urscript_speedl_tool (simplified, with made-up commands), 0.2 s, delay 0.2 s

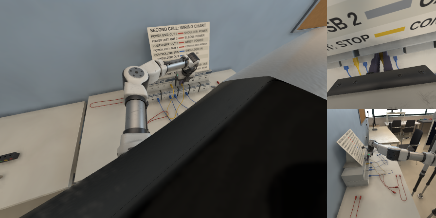R 133 507 658, -10 93 35, 96 0 29, 11. Base. Head -37 51. Camera 633, 0 78 63, 100 0 0

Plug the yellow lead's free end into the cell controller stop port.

speedl(in_tool([0.000, 0.000, 0.000, 0.00, 0.00, 0.00]), a=5)
rq_move(205)
set_base([0.000, 0.000, 0.00])
set_head([0.00, 0.00])
